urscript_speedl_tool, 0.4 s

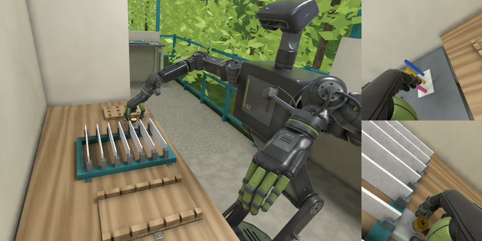R -197 525 1075, 0 100 -1, -92 0 -38, 35, tips 16 24 124, 25 72 126, 7 75 126, -10 41 66, -22 39 60. L 192 328 375, 0 100 0, 81 0 59, 96, tips 15 12 123, 21 -106 124, 4 -106 125, -13 -107 122, -28 -104 102. Base. Camera 1434, 3 43 90, 100 -7 0

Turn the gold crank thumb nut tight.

speedl(in_tool([0.012, 0.066, -0.001, 0.00, 0.00, 0.00]), a=5) # right
rq_move(197) # right
set_thumb([0.000, 0.000, 0.000]) # right
set_index([0.000, 0.000, 0.000]) # right
set_middle([0.000, 0.000, -0.001]) # right
set_ring([0.000, 0.000, 0.000]) # right
set_little([0.000, 0.000, 0.000]) # right
speedl(in_tool([0.001, 0.002, -0.001, 0.00, 0.00, 0.00]), a=5) # left
rq_move(0) # left
set_thumb([0.000, 0.000, 0.000]) # left
set_index([0.000, 0.000, 0.000]) # left
set_middle([0.000, 0.000, 0.000]) # left
set_ring([0.000, 0.000, 0.000]) # left
set_little([0.000, 0.000, 0.000]) # left
set_base([0.000, 0.000, -0.006])
